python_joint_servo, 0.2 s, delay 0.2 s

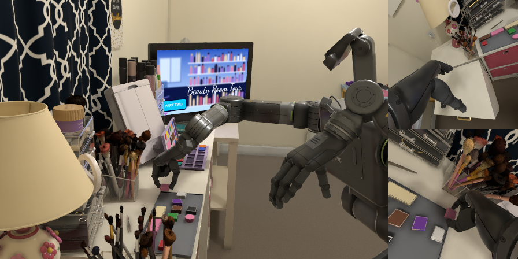R joints 101 39 -89 94 52 -83 81, 634 -204 41, 0 0 -100, 92 -39 0, 14, tips 15 27 124, 16 68 125, 6 44 67, -10 40 59, -21 40 53. L joints 115 74 -65 124 85 -94 48, 444 308 227, 0 0 -100, -100 0 0, 96, tips 15 12 123, 21 -106 124, 4 -106 125, -13 -107 122, -28 -104 102. Torso joints 144. Camera 837 956 568, -24 -93 -28, -97 24 3
right.servo_j([1.761, 0.684, -1.554, 1.647, 0.908, -1.444, 1.413])
right.gripper.move(0.014)
right.move_thumb(0.015, 0.027, 0.124)
right.move_index(0.016, 0.068, 0.125)
right.move_middle(0.006, 0.044, 0.067)
right.move_ring(-0.010, 0.040, 0.059)
right.move_little(-0.021, 0.040, 0.053)
left.servo_j([2.000, 1.298, -1.138, 2.168, 1.478, -1.639, 0.841])
left.gripper.move(0.096)
left.move_thumb(0.015, 0.012, 0.123)
left.move_index(0.021, -0.106, 0.124)
left.move_middle(0.004, -0.106, 0.125)
left.move_ring(-0.013, -0.107, 0.122)
left.move_little(-0.028, -0.104, 0.102)
torso.move(0.144)

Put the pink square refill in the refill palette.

right.servo_j([1.792, 0.929, -1.537, 1.837, 0.952, -1.434, 1.335])
right.gripper.move(0.000)
right.move_thumb(0.016, 0.033, 0.123)
right.move_index(0.016, 0.061, 0.124)
right.move_middle(0.006, 0.044, 0.065)
right.move_ring(-0.010, 0.041, 0.058)
right.move_little(-0.021, 0.041, 0.052)
left.servo_j([1.996, 1.299, -1.141, 2.169, 1.475, -1.634, 0.841])
torso.move(0.145)
